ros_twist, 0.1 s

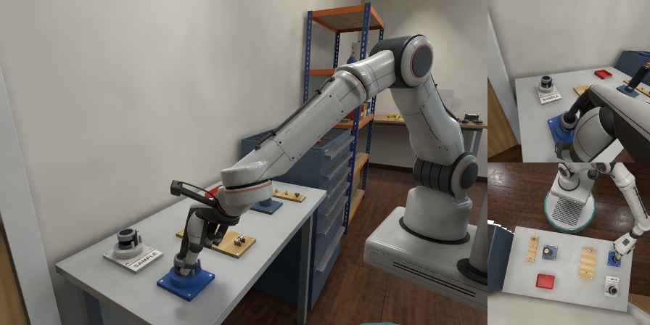R 462 571 880, 23 33 -92, 82 -58 0, 38, tips 21 25 177, 22 107 178, 9 61 105, -14 57 94, -30 55 85. Base. Camera -38 898 1282, 66 -70 -28, -73 -68 -1

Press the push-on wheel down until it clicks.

twist: {linear: {x: 0.000, y: 0.000, z: -0.033}, angular: {x: 0.00, y: 0.00, z: 0.00}}
gripper: {position: 0.038}
thumb: {thumb_x: 0.000, thumb_y: 0.000, thumb_z: 0.000}
index: {index_x: 0.000, index_y: 0.000, index_z: 0.000}
middle: {middle_x: 0.000, middle_y: 0.000, middle_z: 0.000}
ring: {ring_x: 0.000, ring_y: 0.000, ring_z: 0.000}
little: {little_x: 0.000, little_y: 0.000, little_z: 0.000}
cmd_vel: {linear: {x: 0.000, y: 0.000}, angular: {z: 0.00}}
